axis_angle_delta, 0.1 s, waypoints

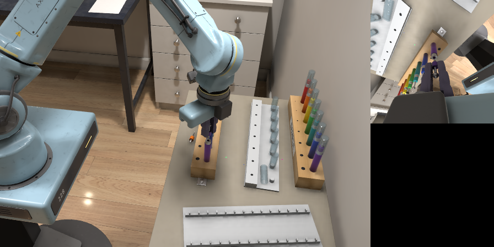R 517 88 143, 0 0 -100, -67 -74 1, 10. Camera 546 -500 684, -11 74 -67, 99 15 1

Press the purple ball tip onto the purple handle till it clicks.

position: 0.1 0.1 0.1; rotation: 0.92 -0.34 0.18 0.2; gripper: 0.0
